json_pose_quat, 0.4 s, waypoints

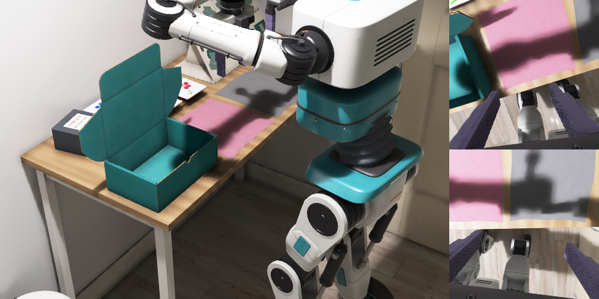R 356 -118 248, 0 0 -100, 0 -100 0, 128. L 354 116 248, 0 -1 -100, 0 -100 1, 77. Base. Camera -765 1322 1106, 57 -59 -57, -72 -69 0
{"right": {"position": [0.356, -0.118, 0.248], "rotation": [0.001, 1.000, 0.000, -0.002], "gripper": 0.128}, "left": {"position": [0.354, 0.116, 0.248], "rotation": [0.003, 1.000, 0.000, 0.000], "gripper": 0.077}, "base": [0.000, 0.000, 0.000]}

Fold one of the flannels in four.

{"right": {"position": [0.355, -0.118, 0.248], "rotation": [-0.002, 1.000, 0.000, -0.003]}, "left": {"position": [0.355, 0.115, 0.248], "rotation": [0.000, 1.000, 0.000, 0.000]}, "base": [0.000, 0.000, 0.141]}
